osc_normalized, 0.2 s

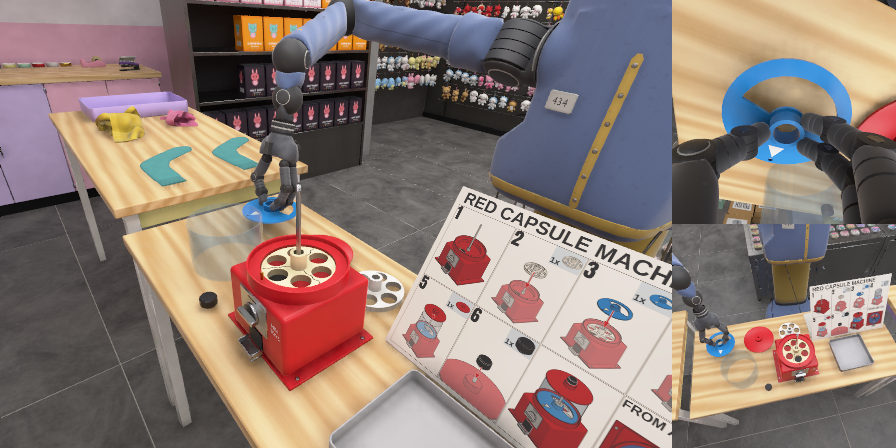R 657 -470 809, 27 11 -96, -37 93 1, 30, tips 0 -26 176, 15 27 178, -15 26 178. Camera 1028 379 1243, -50 -72 -48, -84 55 4

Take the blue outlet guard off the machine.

[-0.001, -0.014, -0.158, 0.000, 0.000, 0.000, 0.80, 0.000, 0.000, 0.000, 0.000, 0.000, 0.000, 0.000, 0.000, 0.000]
